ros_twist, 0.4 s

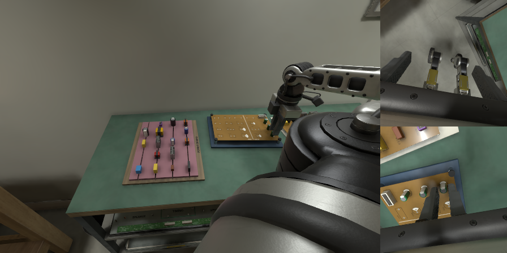R 152 -615 881, 0 0 -100, -64 77 0, 18. L 388 113 1022, 0 0 -100, 0 -100 0, 110. Base. Head -50 40. Camera 95 -65 1275, 49 -59 -64, -77 -64 0

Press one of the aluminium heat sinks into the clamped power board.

right_twist: {linear: {x: 0.054, y: 0.069, z: 0.044}, angular: {x: -0.01, y: -0.01, z: 0.41}}
right_gripper: {position: 0.028}
left_twist: {linear: {x: 0.000, y: 0.000, z: 0.000}, angular: {x: 0.00, y: 0.00, z: 0.00}}
left_gripper: {position: 0.110}
cmd_vel: {linear: {x: 0.000, y: 0.000}, angular: {z: 0.000}}
head: {pan: 0.00, tilt: 0.00}
